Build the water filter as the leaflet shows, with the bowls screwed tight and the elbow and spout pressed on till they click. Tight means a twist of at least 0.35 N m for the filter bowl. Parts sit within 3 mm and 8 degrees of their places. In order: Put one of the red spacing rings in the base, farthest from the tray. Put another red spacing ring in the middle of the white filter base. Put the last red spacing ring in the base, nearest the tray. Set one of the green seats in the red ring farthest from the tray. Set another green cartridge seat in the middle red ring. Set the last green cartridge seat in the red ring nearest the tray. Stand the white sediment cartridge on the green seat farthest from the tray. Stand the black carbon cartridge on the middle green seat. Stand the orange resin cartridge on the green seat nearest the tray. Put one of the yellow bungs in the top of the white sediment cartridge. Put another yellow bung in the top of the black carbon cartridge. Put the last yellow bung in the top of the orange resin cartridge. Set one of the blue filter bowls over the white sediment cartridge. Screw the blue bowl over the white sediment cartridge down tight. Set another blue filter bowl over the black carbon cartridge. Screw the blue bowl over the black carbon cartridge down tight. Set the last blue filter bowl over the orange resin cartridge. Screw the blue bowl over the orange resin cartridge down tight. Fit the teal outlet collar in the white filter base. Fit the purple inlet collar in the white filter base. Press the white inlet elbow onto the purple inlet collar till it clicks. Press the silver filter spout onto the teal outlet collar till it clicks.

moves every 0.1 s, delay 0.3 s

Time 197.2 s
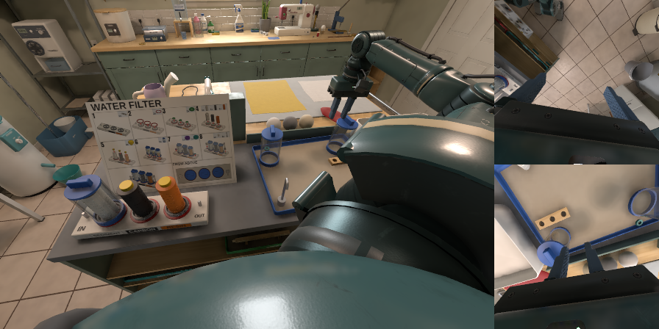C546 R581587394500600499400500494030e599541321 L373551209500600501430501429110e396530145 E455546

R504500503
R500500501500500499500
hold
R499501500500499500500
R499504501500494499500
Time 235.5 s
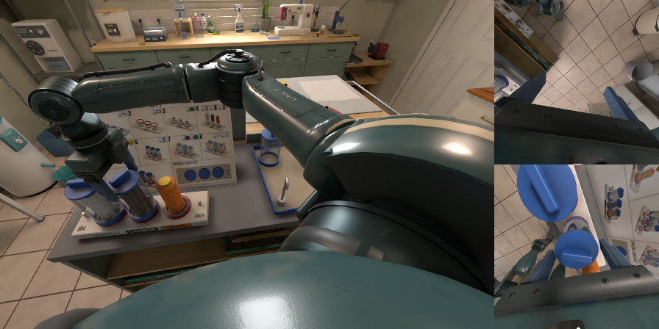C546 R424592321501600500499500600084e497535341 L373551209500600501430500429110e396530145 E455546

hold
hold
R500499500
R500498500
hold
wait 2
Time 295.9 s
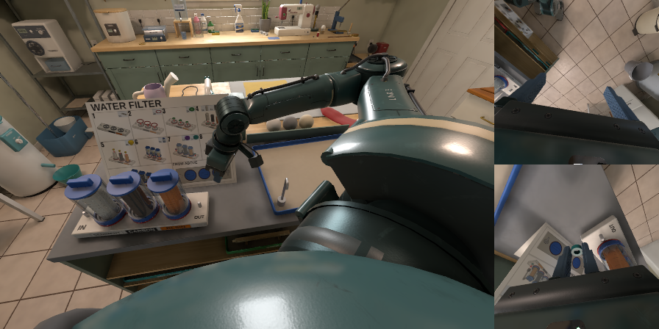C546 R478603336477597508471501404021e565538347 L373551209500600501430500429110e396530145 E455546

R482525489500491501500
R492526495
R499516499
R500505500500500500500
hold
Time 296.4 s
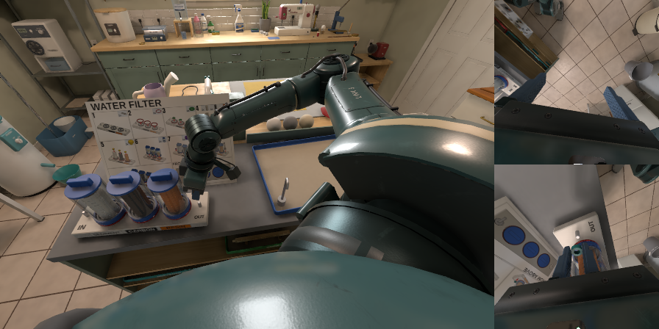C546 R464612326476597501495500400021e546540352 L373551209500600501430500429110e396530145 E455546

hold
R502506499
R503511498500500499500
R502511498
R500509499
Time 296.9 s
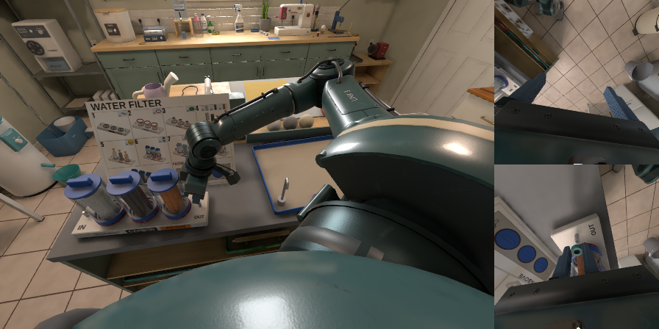C546 R464614326476597502495500400021e545541352 L373551209500600501430500429110e396530145 E455546

R500509499
R501510500
R500511501
R500510500
R500506500
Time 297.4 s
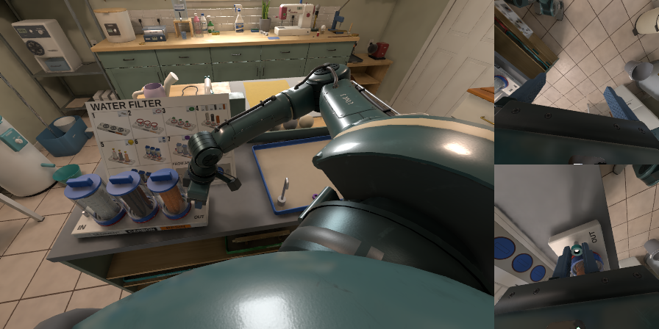C546 R465619325477597501495500400021e545543352 L373551209500600501430500429110e396530145 E455546

hold
R500500500
hold
R500500500500500500511
hold
hold
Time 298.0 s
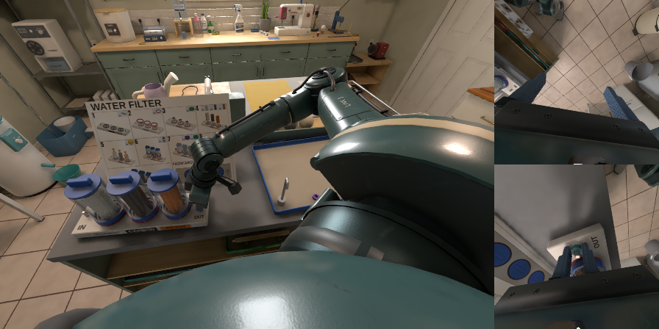C546 R465623325476597501495500400021e544545351 L373551209500600501430500429110e396530145 E455546

hold
R500499500
R500496500
R500491500
R500482500
R500473500e502486500
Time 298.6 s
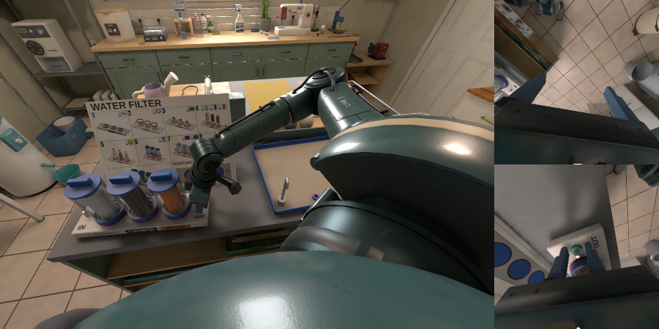C546 R465623325476597501495500400032e544545351 L373551209500600501430500429110e396530145 E455546

R501462500e507480501
R505454503500501499506e511479498
R517461512499503498500e524484496
R531475520499504497500
R540492526499505496500
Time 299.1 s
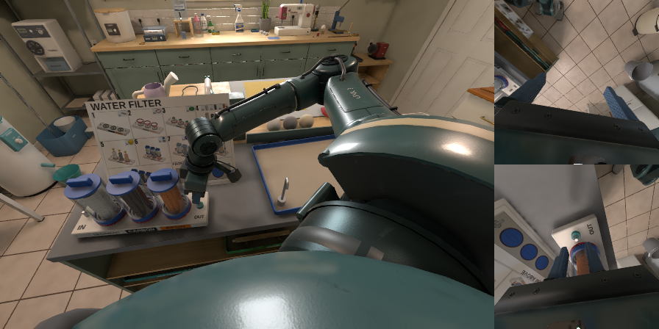C546 R466605326477597502494501400032e548537351 L373551209500600501430500429110e396530145 E455546

R544504527499506495500
R547508526499506495500
R548509524500506495500
R549509522500506495500
R550509520499506495500
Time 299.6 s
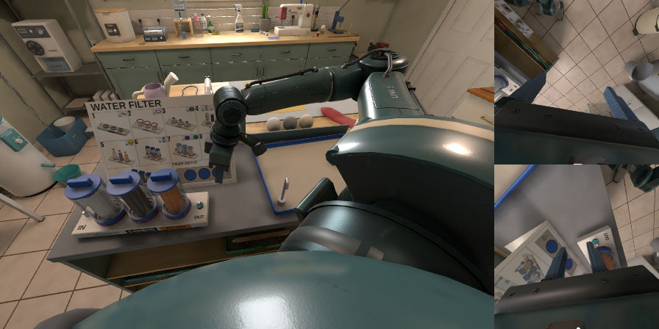C546 R484600338483599502486500401038e565536347 L373551209500600501430501429110e396530145 E455546

R551508518499506495500
R552508515499506495500
R552508512499506495500
R552509510499506495500e527505468
R553509507498506495500
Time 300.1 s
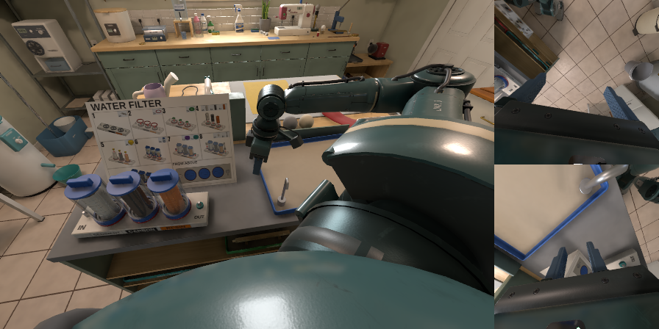C546 R514605349493600502474500403038e590539331 L373551209500600501430501429110e396530145 E455546

R553508504498506495500
R553508501498506495500
R553508499499506495500
R553508496499506496500e517501465
R553508494498506496500e515503465
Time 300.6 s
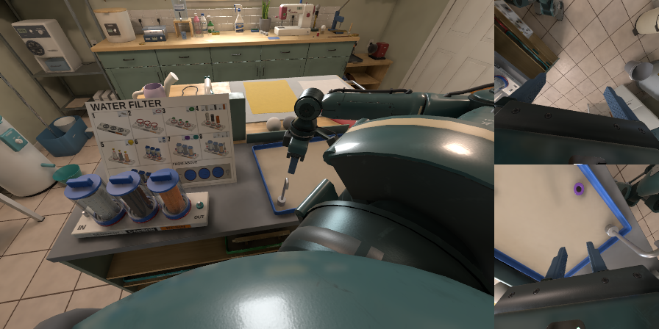C546 R540609353501600499464500407038e602540317 L373551209500600501430501429110e396530145 E455546

R553508491498506495500
R552509489498506495500
R552509487498506495500
R549508486498506496500e506496472
R541506487498505497500e504499476
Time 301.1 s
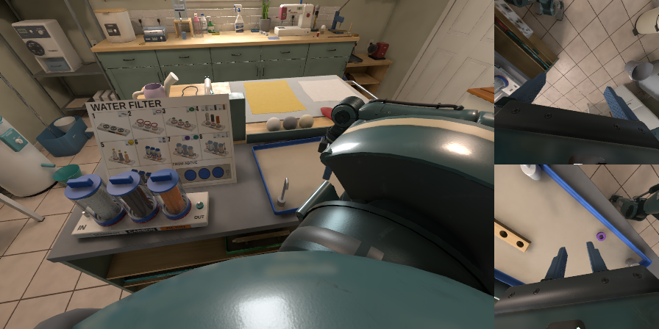C546 R569614350509599495454500411038e611541299 L373551209500600501430500429110e396530145 E455546

R530505489498504497500e503499484
R516503494
R505501498
hold
hold
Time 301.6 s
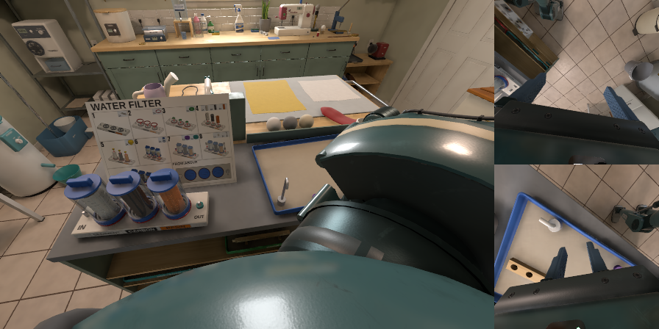C546 R591617343515598491446500416038e614538285 L373551209500600501430500429110e396530145 E455546

B501502500
B505507500
B510514500
B515521500
B519527499
B522531499
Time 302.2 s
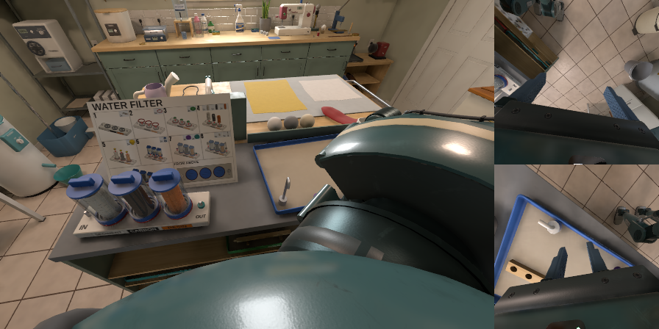C546 R591617343515598491446500416038e614538285 L373551209500600501430500429110e396530145 E455546

B523533499
B523532500
B521530500
B518525500
B514520499
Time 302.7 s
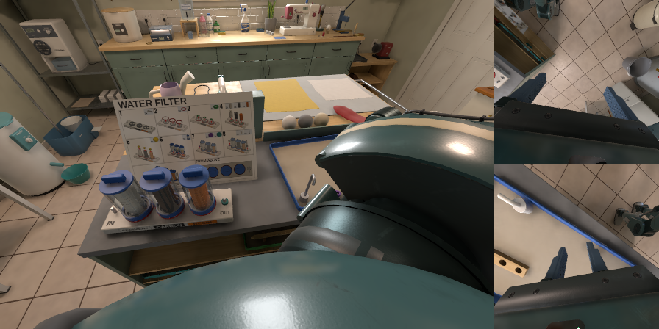C546 R591617343515598491446500416038e616538285 L373551209500600501430500429110e398530146 E455546

B509513499
B504506500
hold
hold
hold
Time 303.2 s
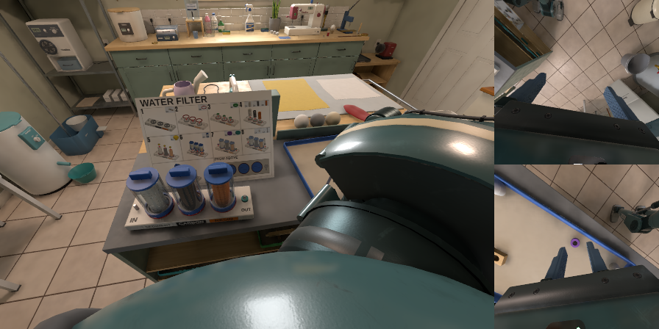C546 R591616343515598491446500416038e615538285 L373551209500600501430501429110e397530145 E455546

hold
hold
hold
R500505501
R499509502
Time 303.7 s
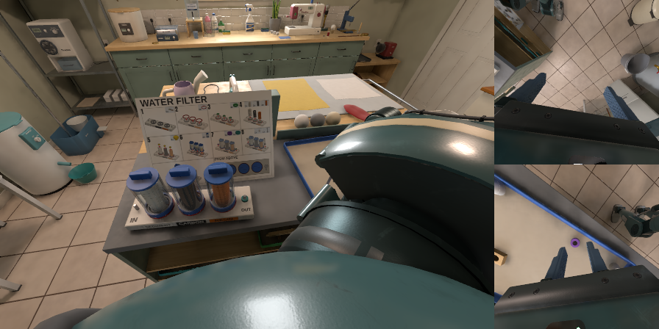C546 R591617343515598491446500416038e614538285 L373551209500600501430501429110e396530145 E455546

R499511502
R500510502
R500506501
hold
hold
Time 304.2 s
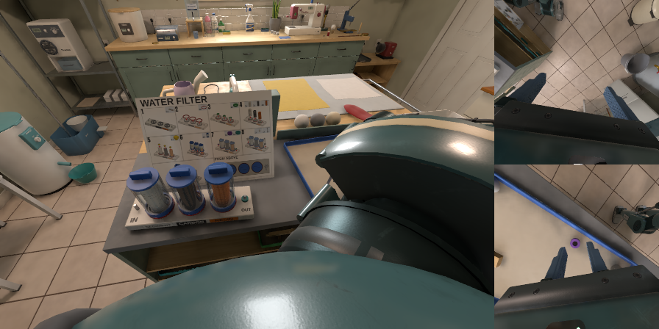C546 R591620344515598491446500416038e614538286 L373551209500600501430500429110e396530145 E455546

R500500500
R500501500
R501502501
R503505502499500499500
R502512502
R500517501
R500514500
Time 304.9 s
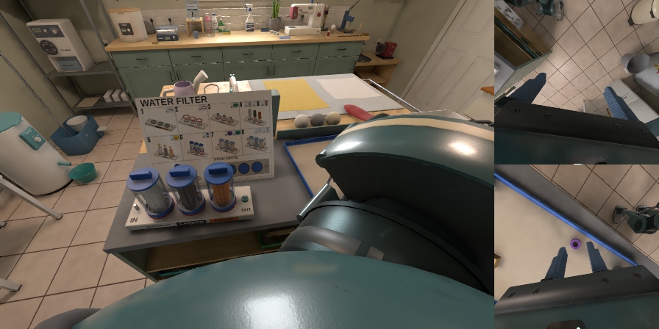C546 R591622344515598491446500416038e614539287 L373551209500600501430500429110e396530145 E455546

R500507500e500504500
hold
hold
hold
R500500500500500500496
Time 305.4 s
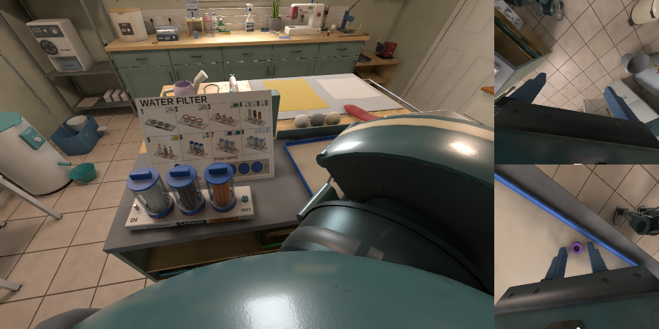C546 R591628345516598490446500416038e613540290 L373551209500600501430500429110e396530145 E455546

hold
R500500500500500500496
hold
R500500500500500500496
hold
R500500500500500500496
hold
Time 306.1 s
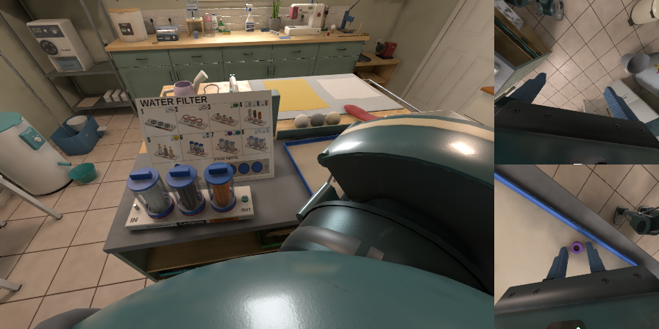C546 R591628345516598490446500416032e613540290 L373551209500600501430500429110e396530145 E455546

R500500500500500500496
hold
R500500500500500500496
hold
R500500500500500500496
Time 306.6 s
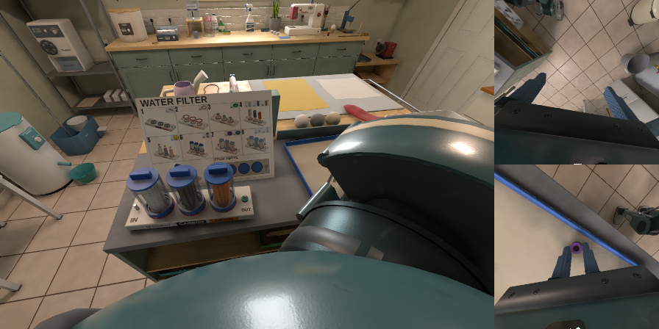C546 R591628345516598490446500416022e613540290 L373551209500600501430500429110e396530145 E455546

hold
R500500499500500500496
R500500499500500500505
R500500500
hold
hold
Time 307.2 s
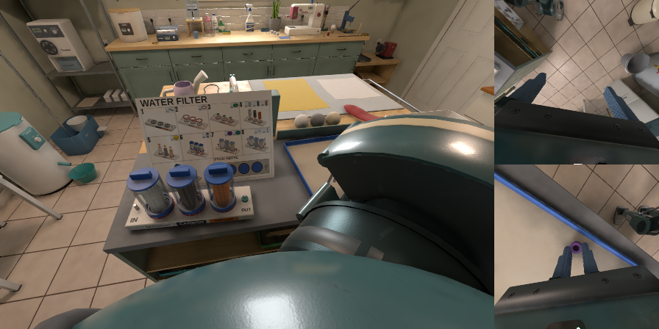C546 R591628345516598490446500416020e613540290 L373551209500600501430500429110e396530145 E455546

R500487500
R498473501
R491461502e502495492
R483454504e501497497
R472456507
R462465509
R454475510
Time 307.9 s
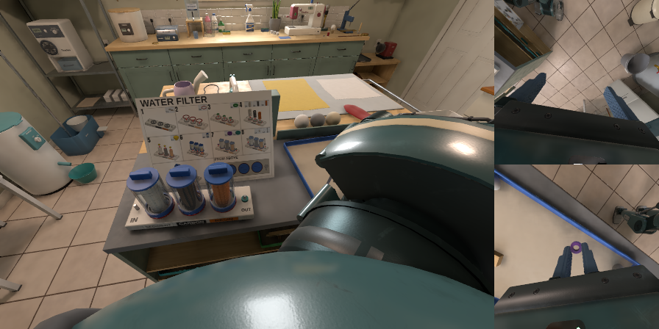C546 R590618345516598490446500416020e614538288 L373551209500600501430500429110e396530145 E455546

R449483510e490504538
R446488509e486505542
R446490508e481503544
R445490507e478502544
R445491506
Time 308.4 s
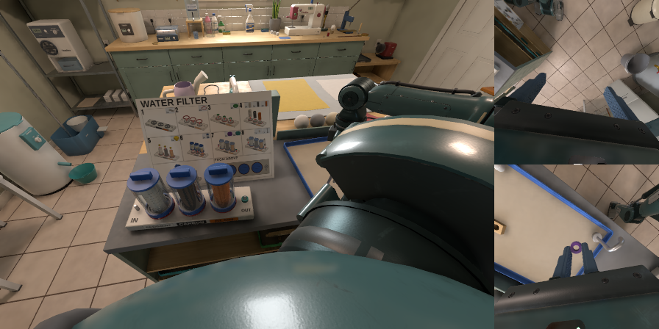C546 R569601350516598490446501416020e611538300 L373551209500600501430500429110e396530145 E455546

R446491504
R445491503
R446491502
R446491500
R446491499
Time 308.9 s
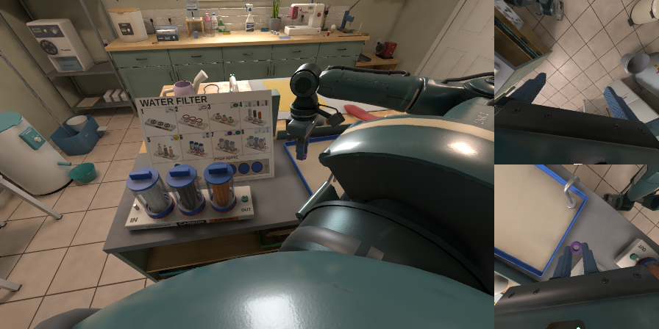C546 R539595353516598491446501416020e597538324 L373551209500600501430500429110e396530145 E455546

R446491498
R445491496
R446491494e451494521
R446491493e449493518
R446491492e448494514
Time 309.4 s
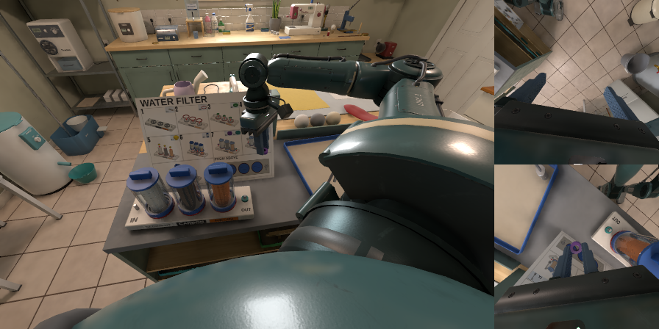C546 R506590352516598491446501416020e569537345 L373551209500600501430500429110e396530145 E455546

R447491490e449494509
R447491489
R447490488
R446490486
R448492484
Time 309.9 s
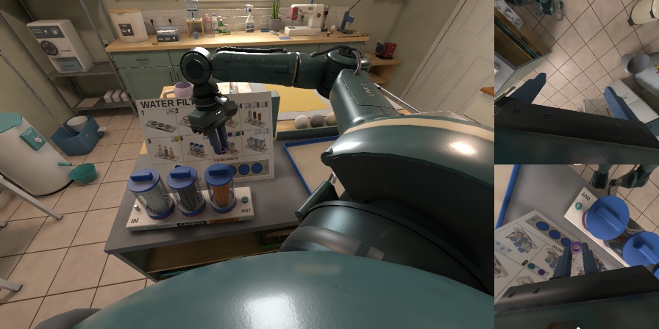C546 R477585348516598491446501416020e541533352 L373551209500600501430500429110e396530146 E455546

R449492483
R449491482e449491486
R449491482500499501500
R449493481
R449498479
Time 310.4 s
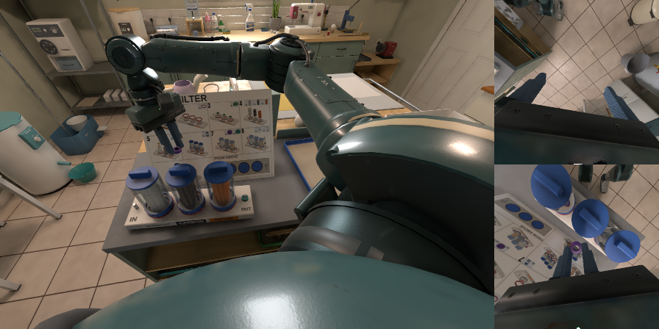C546 R451580340516598490446500416020e517531349 L373550209500600501430500429110e396529146 E455546

R452509479
R458522481
R470538487
R481549493e483522485
R491555498e492524492
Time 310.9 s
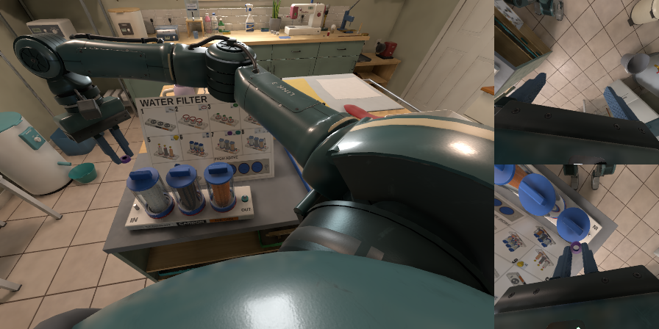C546 R424579329515598490446500416020e490530336 L373551209500600501430500429110e396530145 E455546

R497554500
R500545501
R500534501
R500518501
R500506500
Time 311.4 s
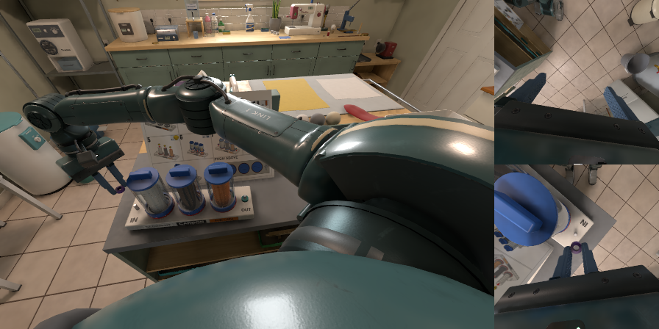C546 R414604324515598490447500415020e481543328 L373551209500600501430500429110e396530145 E455546

hold
hold
R506506497
R510512495500501499500
R508510496
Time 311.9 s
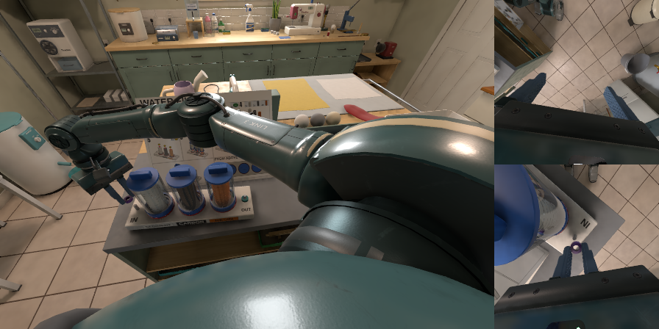C546 R414614324515598490447500415020e480548327 L373551209500600501430500429110e396530145 E455546

R502505499
R500505500
R500507500
R500509500
R500510500
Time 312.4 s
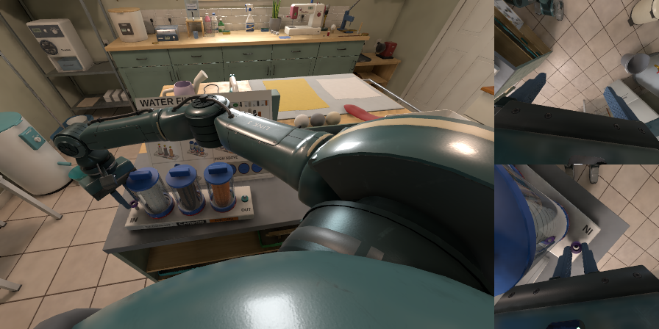C546 R417618323516598490446500416020e483550328 L373551209500600501430501429110e396530145 E455546

R500510500
R500510500
hold
R500502500
hold
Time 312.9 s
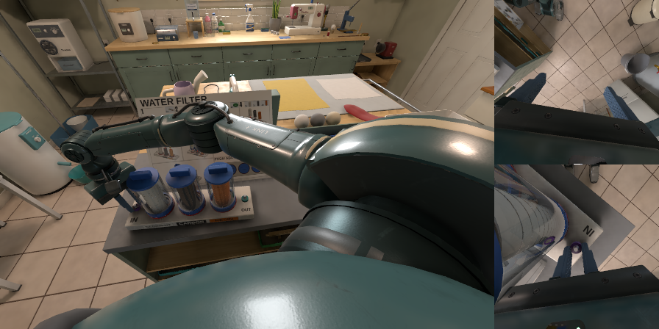C546 R417623323516598490446500416020e482552328 L373551209500600501430500429110e396530145 E455546

hold
R500502500501500500512
hold
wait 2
R500498500
R500494500
